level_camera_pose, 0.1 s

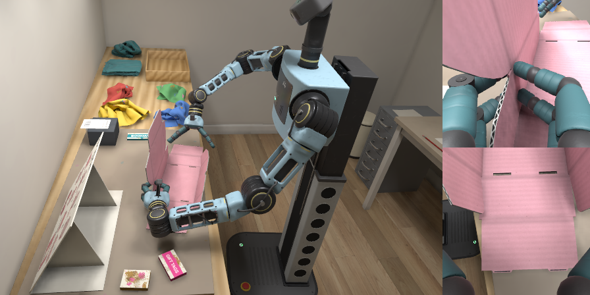R -64 820 1188, -6 75 -66, -100 0 9, 112, tips 18 -93 114, 19 94 113, -19 94 113, -19 -94 113. L -173 810 900, -23 22 95, 97 14 20, 0, tips 19 3 124, 19 -9 129, -19 -5 127, -19 8 126. Base. Camera 1669, 5 57 82, 100 -8 0
R484705547494575434400500509112t500500500i500500500m500500500r500500500 L457702475477522595597514520000t500500500i500500500m500500500r500500500 B500500500

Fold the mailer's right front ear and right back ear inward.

R483709549495579439400501509112t500498498i500501499 L457704476477522595597513520000t499487492i500532476m500529478r500470479
